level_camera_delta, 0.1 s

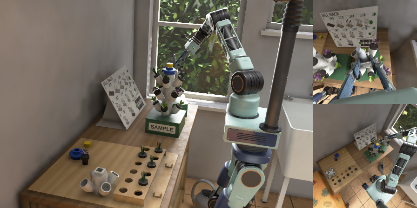R 147 480 1913, -58 81 -3, -6 0 100, 35. Base. Camera 790, 2 36 93, 100 -5 0

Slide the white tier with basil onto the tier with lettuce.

R500516500500500500466 B500500500
